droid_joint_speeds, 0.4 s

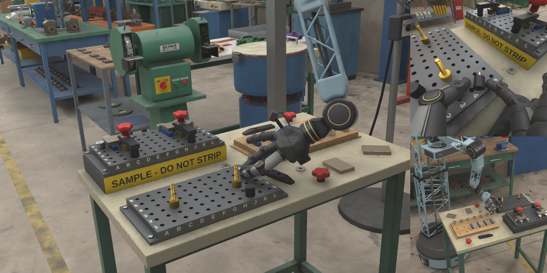R joints 0 86 13 117 -16 -74 67, 623 219 42, 73 41 -54, 49 -87 0, 30, tips 0 -28 176, 30 124 157, 0 25 178, -30 121 160. Torso joints 840. Camera -29 1169 570, 60 -72 -35, -78 -63 -6

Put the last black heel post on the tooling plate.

[0.00, 0.00, 0.00, 0.00, 0.00, 0.00, 0.00, 0.89, 0.000, 0.012, -0.005, 0.000, -0.007, 0.006, 0.000, -0.023, -0.007, 0.000, -0.007, 0.006, 0.000]
